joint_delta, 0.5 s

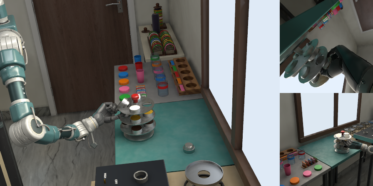R joints -2 50 -50 100 74 55 -134, 477 -227 924, 86 -44 27, 45 89 5, 27, tips 16 17 124, 15 75 125, 7 45 63, -10 42 56, -22 42 51. Torso joints 785. Base. Camera 125 -1631 1745, 26 85 -46, 94 -34 -9

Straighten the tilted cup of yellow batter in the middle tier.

R512482489455443536516485t501512498i501487498m500500500r500500500l501499501 B500500500
